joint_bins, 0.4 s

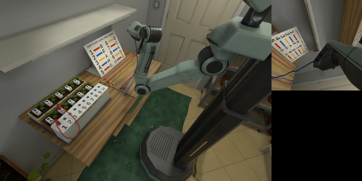R joints -16 44 143 -60 -113 -48, 536 -77 1236, 18 -70 -69, 92 -12 37, 0, tips 17 50 149, 22 62 150, 8 54 76, -13 51 68. Torso joints 571. Base. Camera 174 675 1613, 27 -64 -72, -88 -47 9

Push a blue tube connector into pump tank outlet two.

163 103 133 166 127 143 0 128 128 128 128 128 128 128 128 128 128 128 128 128 128 128 128
